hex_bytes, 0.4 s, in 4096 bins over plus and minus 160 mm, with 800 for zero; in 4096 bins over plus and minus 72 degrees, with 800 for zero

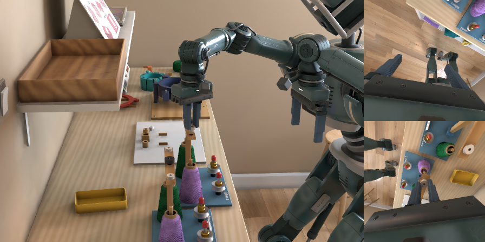R 26 577 1452, -1 100 0, -82 -1 -57, 18. L 314 529 1295, 0 100 0, -27 0 96, 110. Base. Camera 830, 0 36 93, 100 0 0

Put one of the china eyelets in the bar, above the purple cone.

7C27F8849800800800E88800800800800800800000800800800
